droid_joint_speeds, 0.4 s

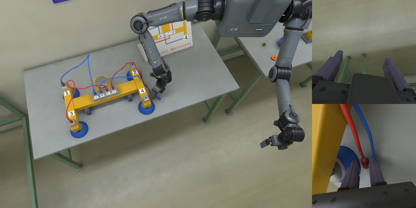R joints -21 74 -39 109 -22 -57 32, 217 -502 37, 16 -42 -89, -78 50 -37, 25. L joints 35 -4 -7 64 4 -99 3, 618 177 179, 0 0 -100, 0 -100 0, 94. Torso joints 577. Base. Camera 911 -497 1335, -43 1 -90, 1 100 1

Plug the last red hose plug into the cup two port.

[0.00, -0.01, -0.02, -0.04, 0.05, 0.02, -0.04, 0.74, 0.00, 0.00, 0.00, 0.00, 0.00, 0.00, 0.00, 0.00, 0.000, 0.000, 0.000, 0.000]
